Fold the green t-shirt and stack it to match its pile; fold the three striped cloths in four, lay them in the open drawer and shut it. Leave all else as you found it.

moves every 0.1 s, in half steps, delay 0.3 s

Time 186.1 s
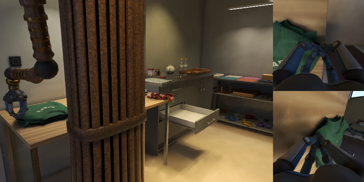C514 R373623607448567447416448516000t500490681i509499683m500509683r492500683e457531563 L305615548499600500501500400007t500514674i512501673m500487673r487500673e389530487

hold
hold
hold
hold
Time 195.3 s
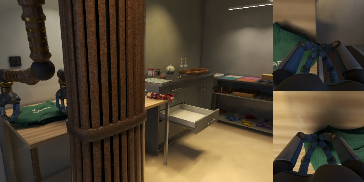C514 R368622593500600500400500499015t500483679i516500679m500517678r484500679e461533547 L299617539499600500501500400007t500514674i512501673m500487673r487500673e386531483

Ri500500503r500500503
Rt500504501i496500501m500497501r503500501
Rt500505500i494500500m500495500r505500500
Rt500506500i493500500m500494500r506500500
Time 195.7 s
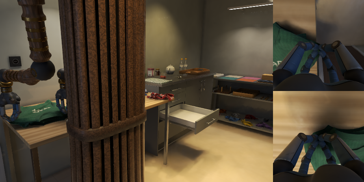C514 R368622593500600500400500499008t500486678i513500678m500514678r487500678e461533547 L299617539499600500501500400007t500514674i512501673m500487673r487500673e386531483

Rt500508498i491500500m500493499r508500500
Rt500509499i490500499m500490500r509500500
Rt500510498m500489498r510500498
Rt500519489i473500486m500474485r527500486
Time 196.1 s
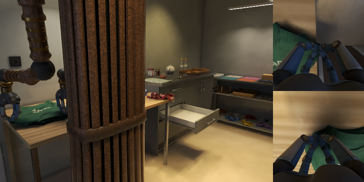C514 R368622593500600500400500499004t500488681i511500681m500512681r488500681e461533547 L299617539499600500501500400007t500514674i512501673m500487673r487500673e386531483

Rt500532477i453500468m500455468r546500469
Rt500541468i442500452m500444453r558500453
Rt500539470i443500453m500445454r557500454
Ri444500454
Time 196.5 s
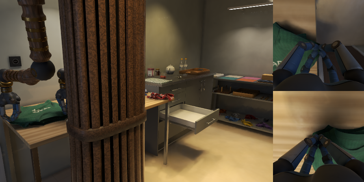C514 R368622593500600500400500499002t500489684i511500684m500510684r489500684e461533547 L299617539499600500501500400007t500514674i512501673m500487673r487500673e386531483

R502492501m500445454 L501494498
R502482501 L502486501
R500476503 L500480503
R498472503 L500478503
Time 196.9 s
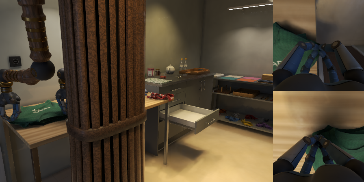C514 R368622593500600500400500499000t500491682i508500683m500510683r492500683e461533547 L299617539499600500501500400007t500514674i512501673m500487673r487500673e386531483

R499472504 L500480503
R500472503 L502480504
R500474503 L500478503
R499474502 L499478504e503494520
